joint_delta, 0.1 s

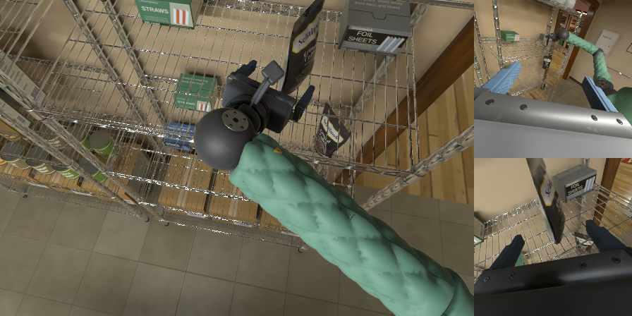R joints 57 113 -37 123 46 -87 -103, 489 -809 926, 39 -83 -39, -90 -43 0, 110. L joints 66 32 -15 122 -63 67 -4, 554 95 1043, -8 -99 -7, -100 8 2, 110. Torso joints 783. Camera 235 -543 1382, 34 -22 -92, -57 -82 -2

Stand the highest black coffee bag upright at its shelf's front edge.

R495496493483492516497500
